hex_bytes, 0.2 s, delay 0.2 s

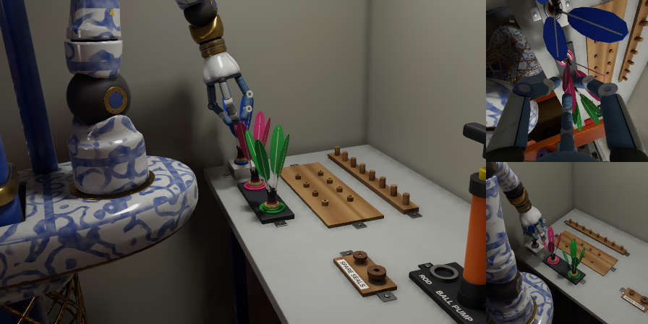R -34 295 1098, 25 95 -16, 83 -30 -47, 24, tips 0 -21 147, 18 10 147, -17 10 146. Base. Camera 475, -2 35 94, 100 6 0

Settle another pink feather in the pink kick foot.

7E081C72880F8436FCD41800800800800800800800800800800800800
